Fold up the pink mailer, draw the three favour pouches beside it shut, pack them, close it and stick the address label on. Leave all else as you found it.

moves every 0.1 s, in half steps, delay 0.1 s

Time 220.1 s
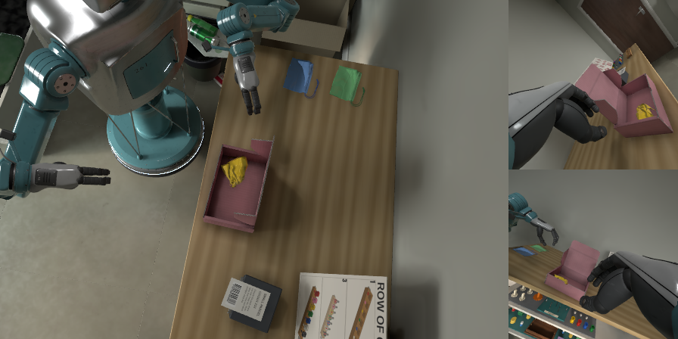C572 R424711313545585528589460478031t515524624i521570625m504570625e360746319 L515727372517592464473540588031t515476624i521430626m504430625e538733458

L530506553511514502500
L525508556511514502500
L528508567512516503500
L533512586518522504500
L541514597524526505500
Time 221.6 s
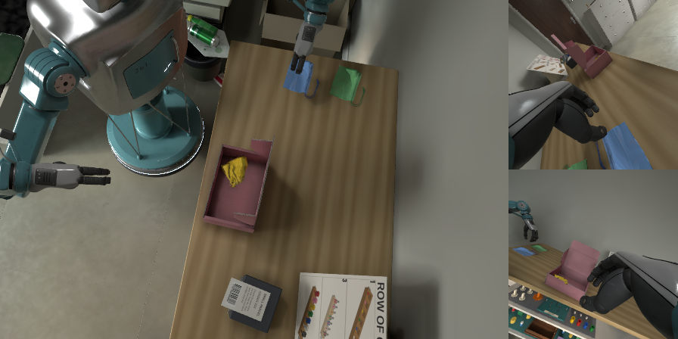C572 R424711313544585528589461478031t515524624i521570625m504570625e360746319 L554749421499600499520501598031t515476624i521430626m504430625e531724504

L493488500
L452434506
L437412510
L459446506
L509512498
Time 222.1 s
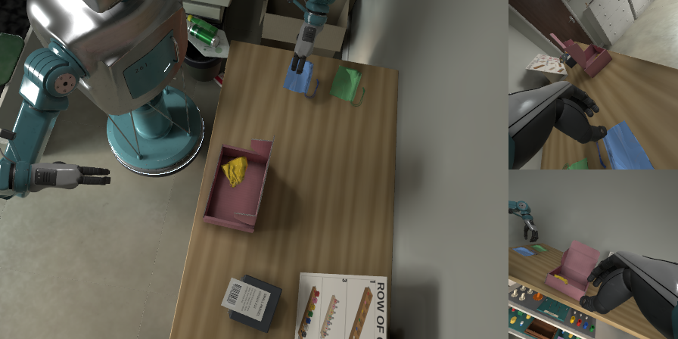C572 R424711313544585528589460478031t515524624i521570625m504570625e359746319 L551745422500600500520500598031t515476624i521430626m504430625e531723505

L547564492
L563586490
L550572492
L528538497
hold
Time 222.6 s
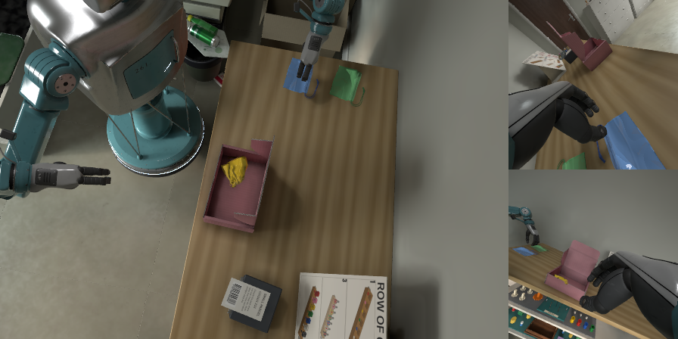C572 R424711313544585528589461478031t515524624i521570625m504570625e359746319 L559757420499600500520500598031t515476624i521430626m504430625e532728501

hold
hold
L498528501
L498556501500502500500
L500568500e492514506
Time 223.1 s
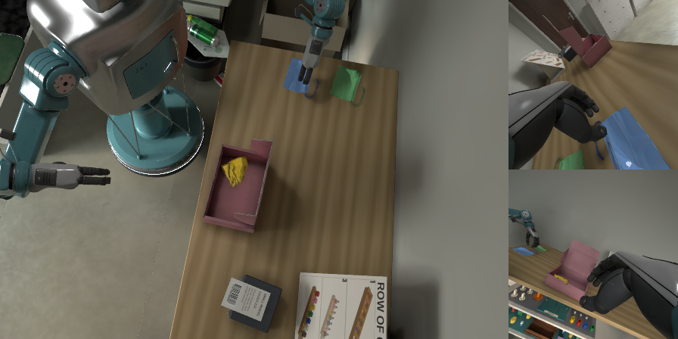C572 R424711313544585528589461478031t515524624i521570625m504570625e359746319 L560762420500600500521500598031t515476624i521430626m504430625e531729501

L500564500500502500500
L498546501
L500528500
L501518502
L500514500
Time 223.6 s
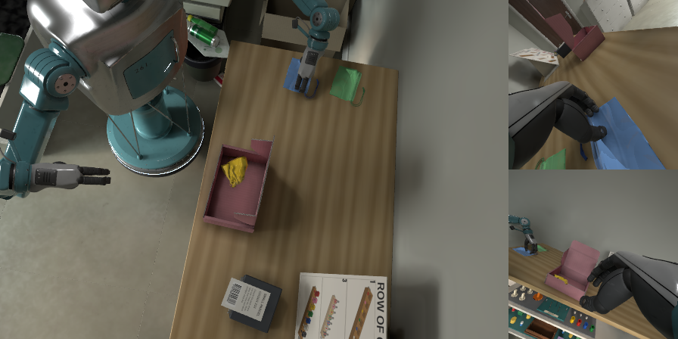C572 R424711313544585528589461478031t515524624i521570625m504570625e359746319 L560774420499600500522500598031t515476624i521430626m504430625e530733502

L500508500
L500504500
Lt500497500i500504500m500503500
Lt500495500i500506500m500505500
Lt500495500i500506500
Lt500495500i500506500m500505500
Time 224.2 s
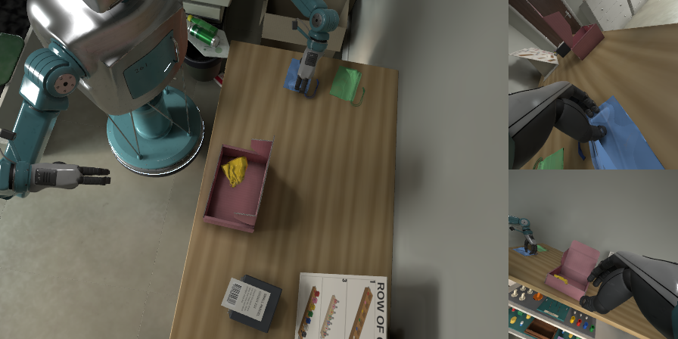C572 R424711313544585528589460478031t515524624i521570625m504570625e359746319 L560775421500600500522500598026t515474625i521434626m504432625e529733502

Lt500495500i500506500m500505500
Lt500495500i500506500m500505500
Lt500495500i500506500m500505500
Lt500495500i500506500m500505500
Lt500495500i500507500m500505500
